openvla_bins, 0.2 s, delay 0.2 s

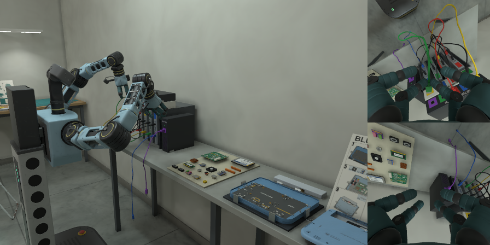R -121 -28 1410, 29 71 64, -85 -12 52, 36, tips 19 -26 111, 19 26 111, -19 18 131, -19 -18 131. L -328 -143 1609, 14 86 49, -20 -45 87, 37, tips 19 27 111, 19 -26 111, -19 -8 129, -19 9 129. Base. Camera 1324, -1 -97 -24

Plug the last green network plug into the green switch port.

128 128 128 128 128 128 83 128 128 128 128 128 128 128 128 128 128 128 128 141 132 136 126 110 109 85 128 128 128 128 128 128 128 128 128 128 128 128 128 128 128
